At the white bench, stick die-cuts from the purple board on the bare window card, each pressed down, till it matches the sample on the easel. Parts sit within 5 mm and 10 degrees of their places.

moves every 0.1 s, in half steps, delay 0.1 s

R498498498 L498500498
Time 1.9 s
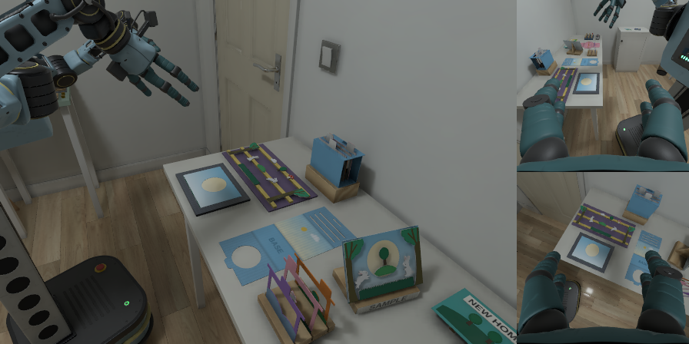C533 R454554413545578544576491436112t519434631i519566631m481566631r481434631e386543334 L403563518541531414410499457112t519566631i519434631m481434631r481566631e319585544

B501498496
B504493486
B508485473
R504502497 L504498497 B512478459
B515471447
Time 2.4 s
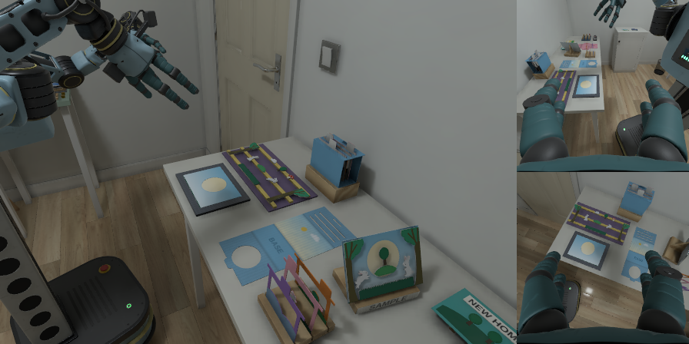C533 R456554406548578541573491432112t519434631i519566631m481566631r481434631e386543331 L411563514537531412408500461112t519566631i519434631m481434631r481566631e327585543

B518466437
B520462430
B520459426
B520458424
B520459425
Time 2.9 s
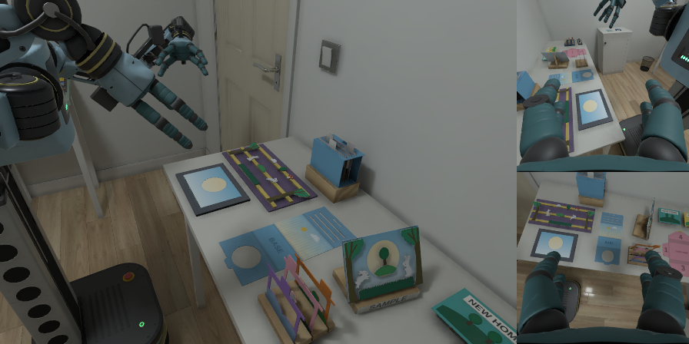C533 R468554368556578528554491416112t519434631i519566631m481566631r481434631e380543314 L451563483514531406401499485112t519566631i519434631m481434631r481566631e372585534

B520461428
B518464435
B515469444
R494498503 B513476454
B510483467
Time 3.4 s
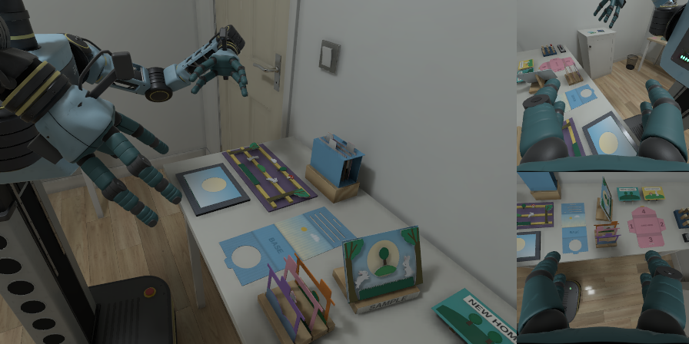C533 R468555328561578514532492406112t519434631i519566631m481566631r481434631e370543298 L479563445491531405400499510112t519566631i519434631m481434631r481566631e417585512

B506490481
hold
hold
hold
hold
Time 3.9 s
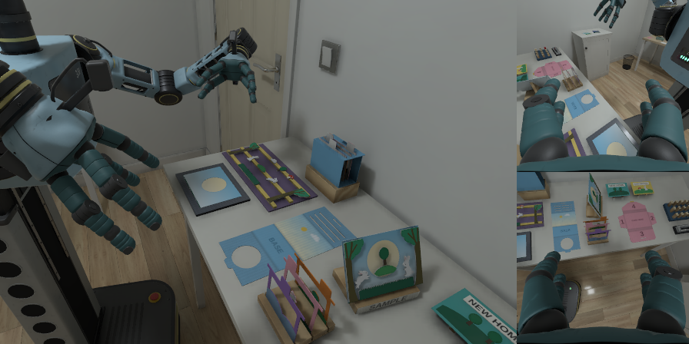C533 R467554322562578511528491404112t519434631i519566631m481566631r481434631e366543294 L483563438486531406401499514112t519566631i519434631m481434631r481566631e428585505

hold
L500500498
hold
hold
hold
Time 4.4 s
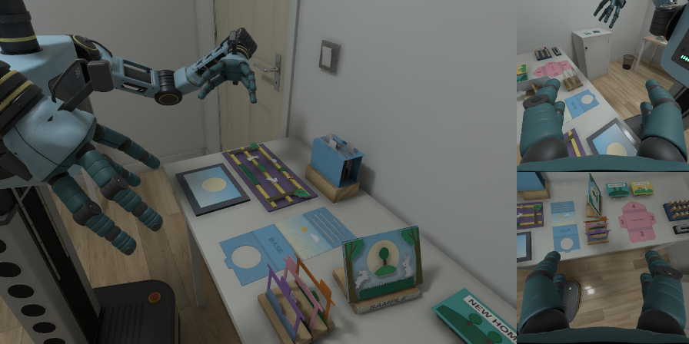C533 R467554321562578511528491404112t519434631i519566631m481566631r481434631e366543294 L484563437486531406401499514112t519566631i519434631m481434631r481566631e428585505

hold
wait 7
R507502495 L503504504502498500500t500497500i500504500m500504500r500496500
R521506491502498498500e522510484 L509512505504496499500t500488500i500512500m500512500r500488500
R546514483503494495500e540516473 L520526511508492501500t500488500i500512500m500512500r500488500
R570522481505488493500e556516467 L531540515512488502500t500489500i500511500m500511500r500489500
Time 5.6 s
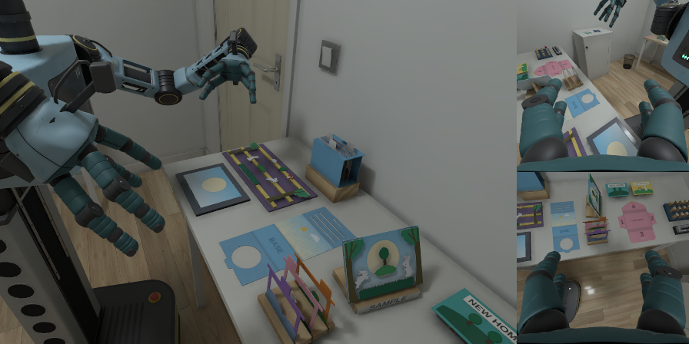C533 R468555321562578511528492404112t519434631i519566631m481566631r481434631e368543293 L484564438487532406401499513107t519562631i519438631m481438631r481562631e428585505

R595536485509482491500 L539550518515484504500t500489500i500511500m500511500r500489500
R610546493512478488500 L544556520517482503500t500489496i500511498m500511498r500489498
R618552494512476486500e582496471 L544558521516480501500t500489491i500511493m500511493r500489493
R624552489512476484500 L544558521518480501500t500484484i500513487m500513487r500487487
R625550484512478484500 L544560521518480501500t500485484i500516483m500516483r500484483
